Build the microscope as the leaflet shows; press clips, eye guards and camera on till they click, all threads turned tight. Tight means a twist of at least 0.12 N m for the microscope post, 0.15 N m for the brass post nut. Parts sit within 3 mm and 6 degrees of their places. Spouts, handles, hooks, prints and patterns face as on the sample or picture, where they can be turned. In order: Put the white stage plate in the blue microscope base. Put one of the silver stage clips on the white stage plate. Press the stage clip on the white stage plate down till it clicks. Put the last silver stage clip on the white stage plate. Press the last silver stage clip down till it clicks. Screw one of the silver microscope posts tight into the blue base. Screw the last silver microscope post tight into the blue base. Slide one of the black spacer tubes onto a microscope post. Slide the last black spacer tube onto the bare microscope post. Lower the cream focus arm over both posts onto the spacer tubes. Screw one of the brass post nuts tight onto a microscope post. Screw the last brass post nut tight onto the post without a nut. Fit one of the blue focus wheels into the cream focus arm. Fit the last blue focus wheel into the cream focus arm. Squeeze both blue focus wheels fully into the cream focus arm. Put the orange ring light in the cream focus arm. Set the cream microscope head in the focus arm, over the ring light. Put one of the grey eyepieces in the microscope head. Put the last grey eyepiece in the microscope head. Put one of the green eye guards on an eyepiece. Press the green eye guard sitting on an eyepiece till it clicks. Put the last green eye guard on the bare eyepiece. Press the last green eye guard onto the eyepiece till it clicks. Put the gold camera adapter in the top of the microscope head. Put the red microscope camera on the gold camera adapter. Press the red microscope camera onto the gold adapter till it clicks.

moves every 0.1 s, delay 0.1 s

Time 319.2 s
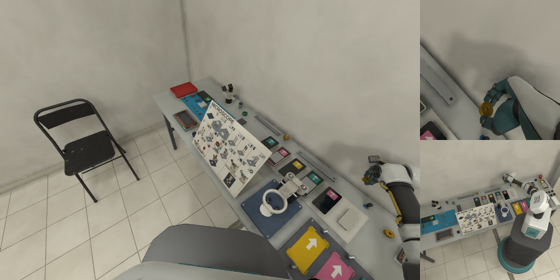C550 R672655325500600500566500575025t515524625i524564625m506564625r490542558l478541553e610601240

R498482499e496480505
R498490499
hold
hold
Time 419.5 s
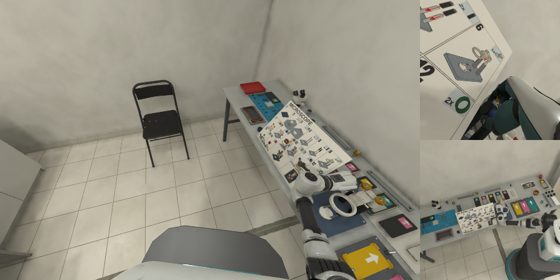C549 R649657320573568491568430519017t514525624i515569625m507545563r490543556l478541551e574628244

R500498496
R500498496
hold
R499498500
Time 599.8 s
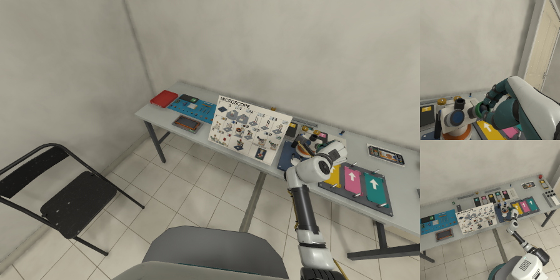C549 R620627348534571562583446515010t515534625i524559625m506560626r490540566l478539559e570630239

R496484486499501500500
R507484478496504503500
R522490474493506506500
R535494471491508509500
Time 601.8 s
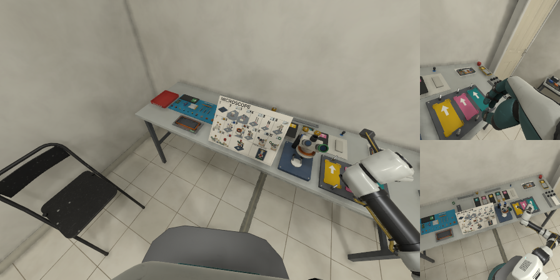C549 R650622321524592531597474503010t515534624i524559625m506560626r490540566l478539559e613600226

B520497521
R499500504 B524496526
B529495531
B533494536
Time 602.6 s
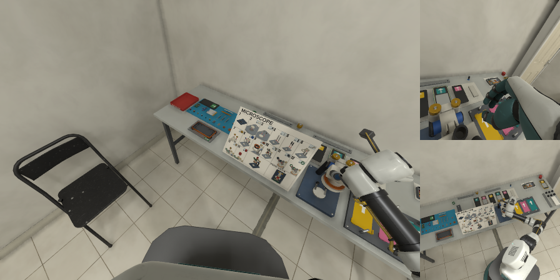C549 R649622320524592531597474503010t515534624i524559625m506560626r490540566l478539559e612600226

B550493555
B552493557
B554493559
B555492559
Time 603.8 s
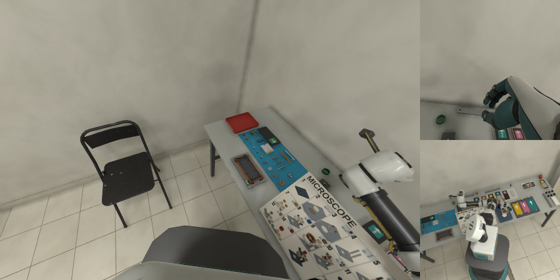C549 R649623320524592530597474503010t515534624i524559625m506560626r490540566l478539559e612600224

B545493549
B543493546
B539494542
B535495538
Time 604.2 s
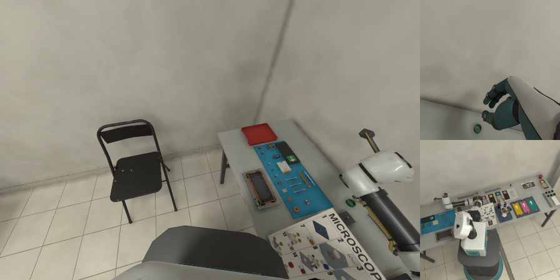C549 R649623320524592530597474503010t515534624i524559625m506560626r490540566l478539559e612600224

B531495534
B527495529
B522496524
B517497519
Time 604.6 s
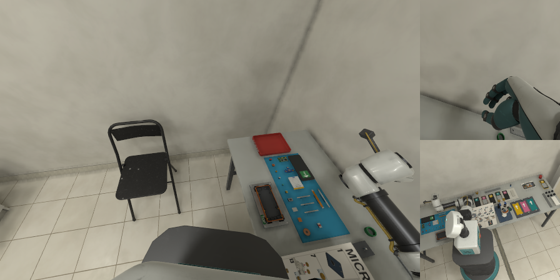C549 R649623320524592530597474503010t515534624i524559625m506560626r490540566l478539559e612599222

B512498513
B507499508
hold
hold
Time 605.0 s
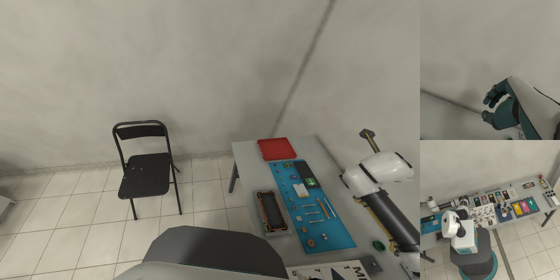C549 R649623320524592530597474503010t515534624i524559625m506560626r490540566l478539559e612599223

hold
hold
hold
hold
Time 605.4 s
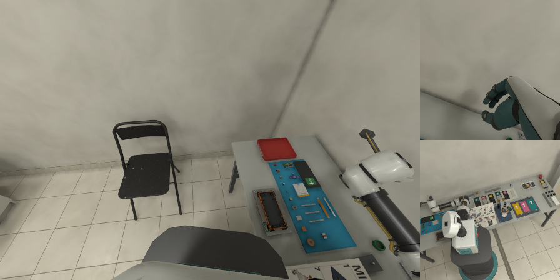C549 R650622320524592531597474503010t515534624i524559625m506560626r490540566l478539559e612599225

R501512505498501501500t500490500i500510501m500510500
R504527507495503503500t500480500i500520501m500520500
R507542502493505504500
R512546493492506504500
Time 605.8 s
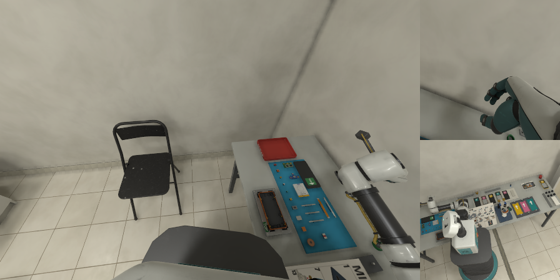C549 R651631321521594525597477502042t515518625i524576626m506576626r490540566l478539559e605609230

R516547480492506505500i500504499
R518543472492506505500
R519541466493506505500
R519539465494506505500
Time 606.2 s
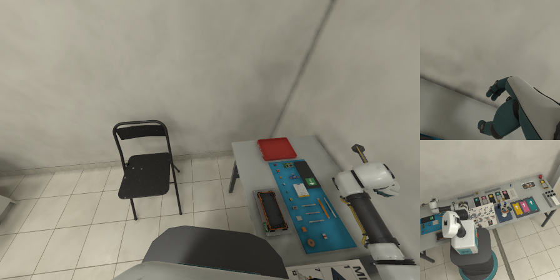C549 R658649312517598514599484496050t515514624i524579625m506579626r490540566l478539559e603610228

R520538464494505506500
R520537463495505506500
R520535462496505507500
R520535461497505507500
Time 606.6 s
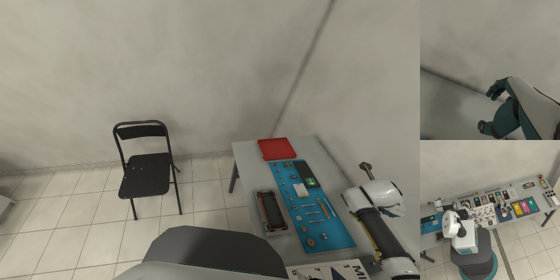C549 R666665297509599506599492490050t515514624i524579625m506579626r490540566l478539559e606607222

R521532459498504506500
R519531457498503506500
R517526458498503504500
R514521462497502503500
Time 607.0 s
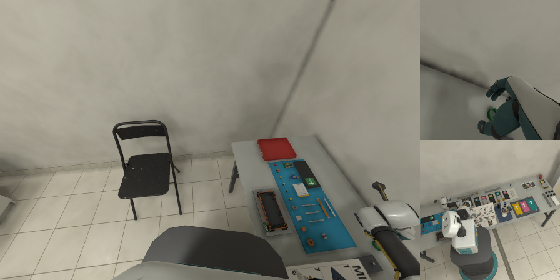C549 R673677282501600503599500485050t515514624i524580625m506580626r490540566l478539559e608603216

R510515469
R506509477498501500500
R502504488
hold
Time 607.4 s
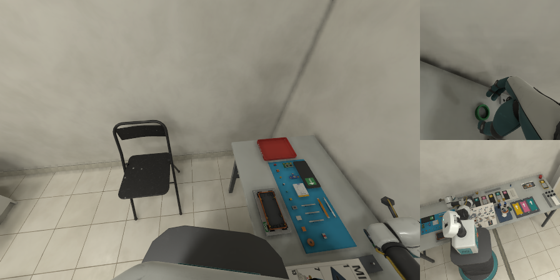C549 R676682272500600500599500484050t515514624i524580625m506580626r490540566l478539559e609601213

R499499500
hold
hold
R499505499499500500500
R498512497
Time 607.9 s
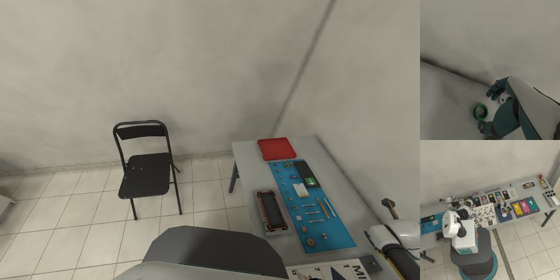C549 R677683271500600500599500484050t515514624i524580625m506580626r490540566l478539559e608602214

R498516497
R498515499
R499514500500500500500
R499512500
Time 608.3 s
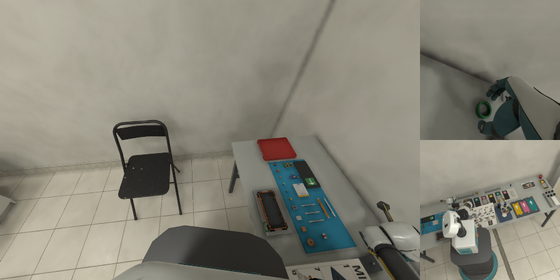C549 R676689271500600499599500484050t515514624i524580625m506580626r490540566l478539559e605606216

R499507500
hold
hold
Rt500506500i500495500m500495500
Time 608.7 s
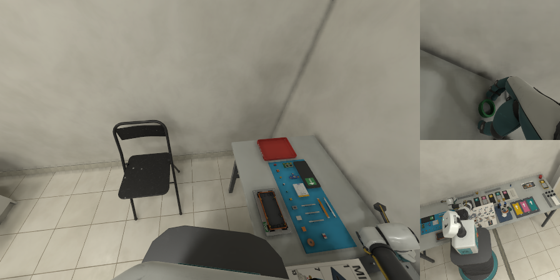C549 R676692270500600499599500484051t515514624i524580625m506580626r490540566l478539559e603609218

hold
Rt500506500i500495500m500495500
Rt500505500i500495500m500495500
Rm500495500
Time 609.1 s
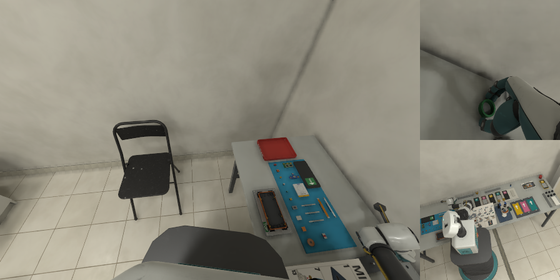C549 R676692271500600500599500484040t515519625i524574625m506575625r490540566l478539559e603609218

Rt500504500i500496500m500495500
Rt500505500i500496500m500495500
Rt500505500i500496500m500495500
Rt500501500i500496500m500497500
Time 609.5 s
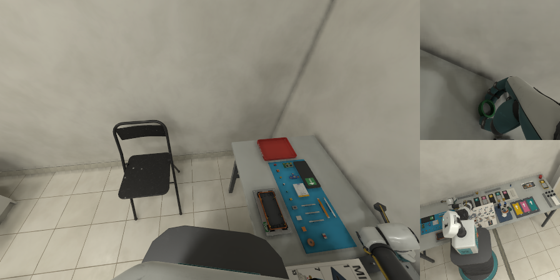C549 R676692271500600500599500484033t515522625i524569625m506569626r490540566l478539559e603609218

Rt500505499i500499500m500498499
Rt500508498r500500497l501501498
Rm500498499
Rt500509498i499497499m500496499r500500497l501500497
Rt500507499i499496499r500500497l500500498
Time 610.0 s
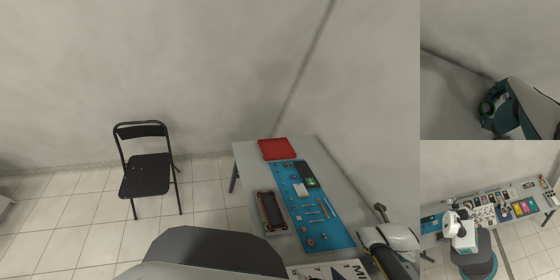C549 R676692270500600500599500484031t515523624i524569625m506569625r490540563l479540557e603609218

hold
Rr500500497l500500498
R500495501
R499490501
R500479501r500501499l500501499
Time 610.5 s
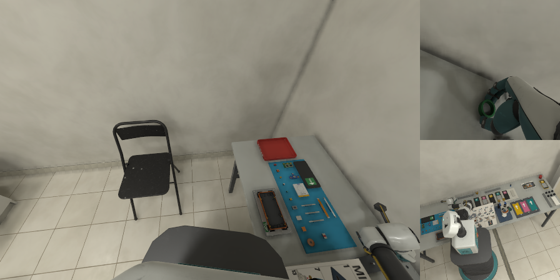C549 R676691271500600500599500484031t515523625i524569625m506569625r490540560l479540554e604608217

R499469500
R499459504501501497500
R497452511502502493500
R496448518504503489500
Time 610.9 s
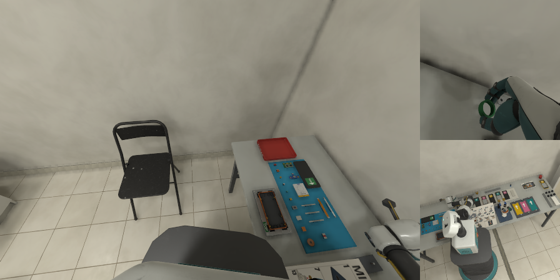C549 R676677272504600501598496482031t515523625i524569625m506569625r490541559l478541554e611597211

R496446522505504486500
R496446524505504484500
R496446525505504484500
R496447524505504484500
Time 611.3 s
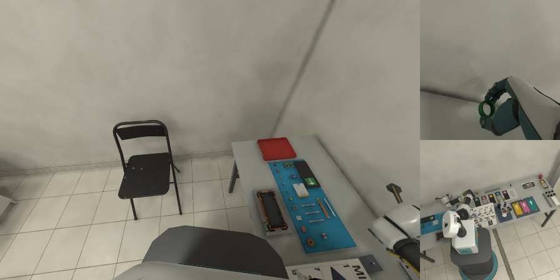C549 R676659280521597506595480477031t515523625i524569625m506569625r490541559l478541554e617587211

R496446524506504484500
R496446524506504483500
R496446524506504483500
R496448524505505483500
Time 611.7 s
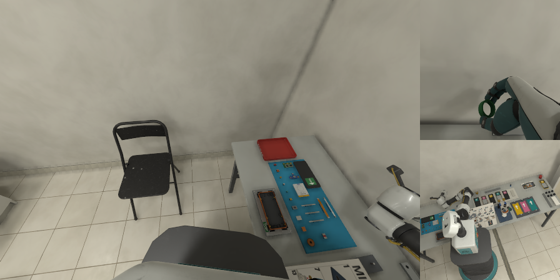C549 R676637290545588513587460469031t515523625i524569625m506569625r490541559l478541554e620583215

R497448524505505483500
R497451523505505484500
R497454522505504485500
R497462519504503487500
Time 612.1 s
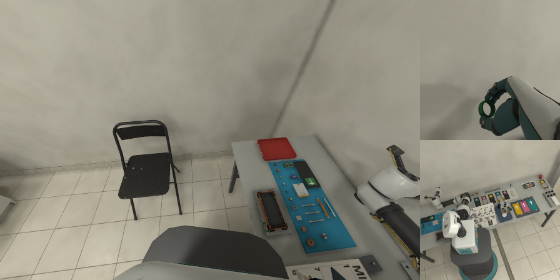C549 R675617299563576515575446461031t515523625i524569625m506569625r490541559l478541554e614596222

R497471515503502490500
R498481510502501494500
hold
R499497501500500499500
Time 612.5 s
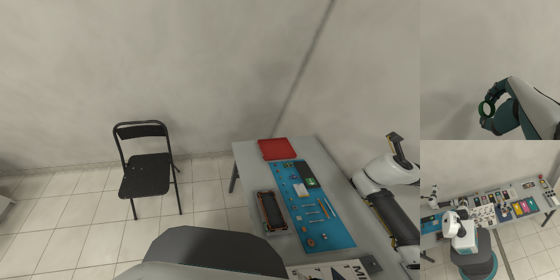C549 R675609303570570516569441457031t515523625i524569625m506569625r490541559l478541554e611601227

hold
hold
hold
B496502497
B490506490
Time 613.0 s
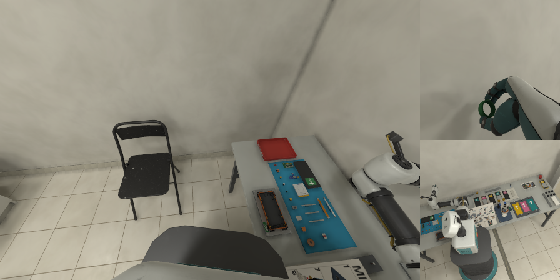C549 R675609303570569516568441458031t515523625i524569625m506569625r490541559l478541554e611601227

B482510483
B475515475
B468519469
B463523463
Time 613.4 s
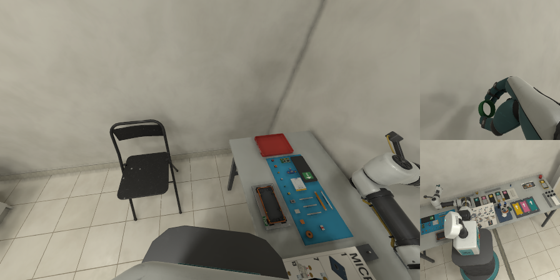C550 R674609302570570516568441458031t515523625i524569625m506569625r490541559l478541554e610601225

B457526457
B452530452
B448533447
B444536443
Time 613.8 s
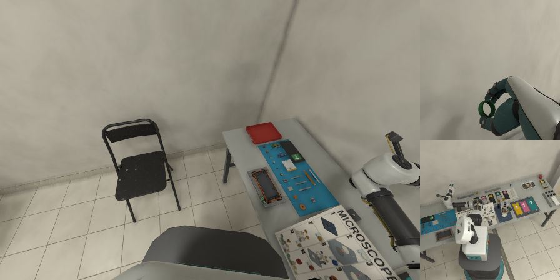C549 R675609303570570516568441458031t515523625i524569625m506569625r490541559l478541554e608601222

B441537441
B439539439
B438540438
B438541436
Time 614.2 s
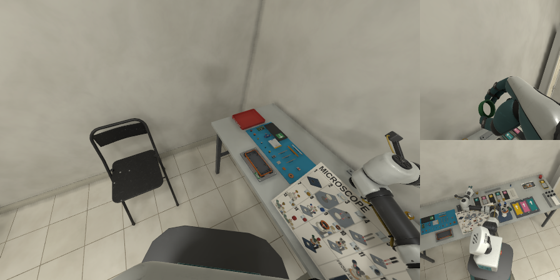C549 R675609303570569516568441458031t515523625i524569625m506569625r490541559l478541554e608602222

B439540437
B441538440
B442536442
B444535444
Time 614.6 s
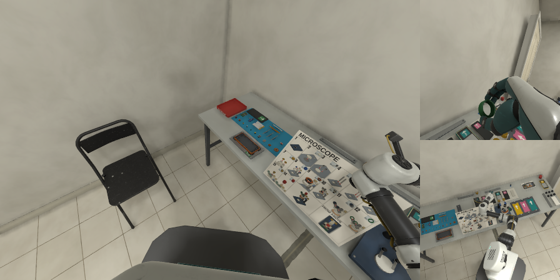C549 R675609303570569516568441458031t515523625i524569625m506569625r490541559l478541554e609602223

B448533448
B454529454
B459525459
B465522464
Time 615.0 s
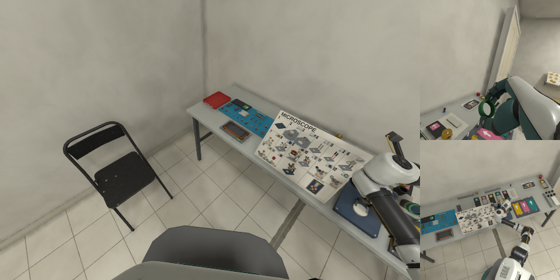C549 R675609304570569516568441458031t515523625i524569625m506569625r490541559l478541554e610602226

B471518471
B478513478
B484509485
B492504492
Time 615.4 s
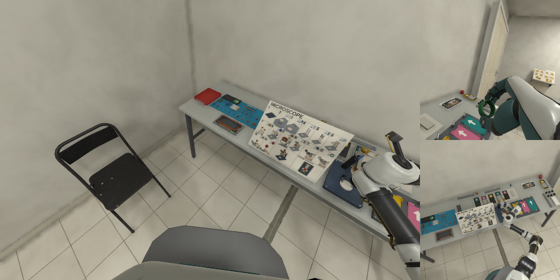C549 R676609304570569516568441458031t515523625i524569625m506569625r490541559l478541554e611602228

hold
hold
hold
hold
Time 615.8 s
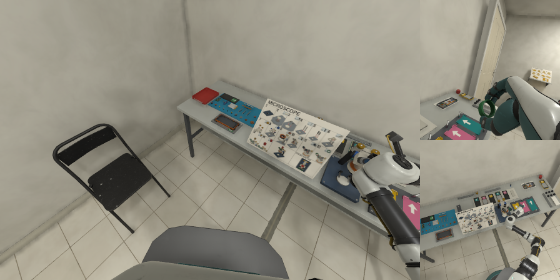C549 R676609303570570516568441458031t515523625i524569625m506569625r490541559l478541554e611602228

hold
hold
hold
hold
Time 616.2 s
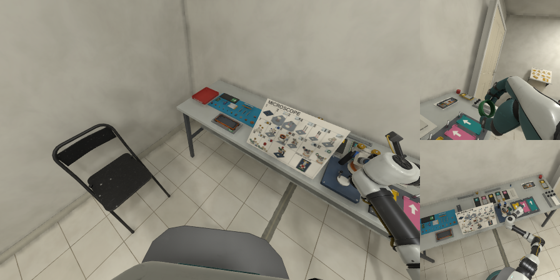C549 R675609303570569516568440458031t515523625i524569625m506569625r490541559l478541554e611601228

hold
R493503507500494500500t501509498i500496499m500495498r499501500
R486508514500489499500t501513498i500494499m499493498r499501499l500501499
R479512521500483499500t501513497r500501498l500501498
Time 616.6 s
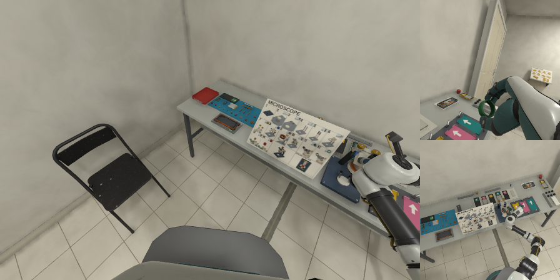C549 R674610305569569519570441461031t515523624i524569625m506569625r490541559l478541554e610602226

R476515524500480499500
R475516527500478500500r500501498l500500498
R476517527500478500500
R476516527501478500500
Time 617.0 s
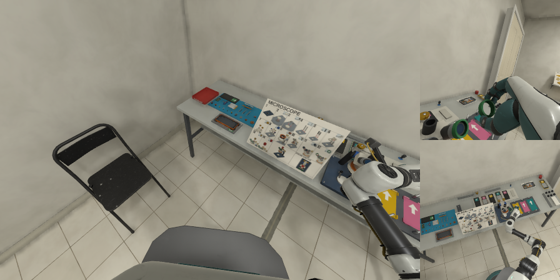C549 R665616315563569536577440480030t515524624i524569625m506569625r490542557l478541551e607606222

R477517527501479499500
R481518526500481499500
R488519525500484499500
R497518522500489500500
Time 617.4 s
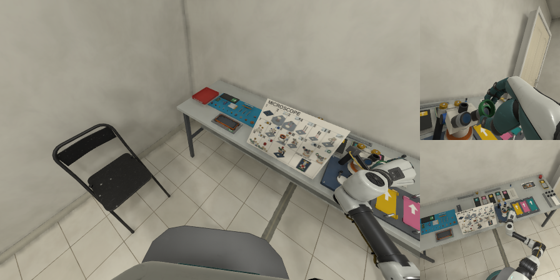C549 R658622324554568550579439498030t515524624i524569625m506569625r490543556l478541551e604609221

R503515517
R504509511
hold
hold
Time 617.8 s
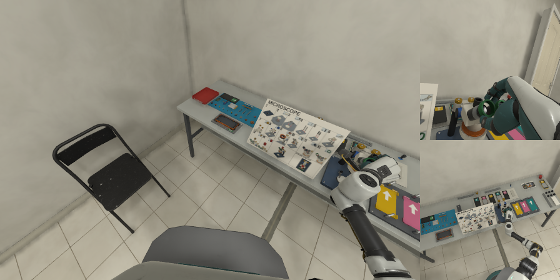C549 R658629331548568555579439506030t515524624i524569625m506569625r490543556l478541551e600613225

hold
hold
hold
R499498499
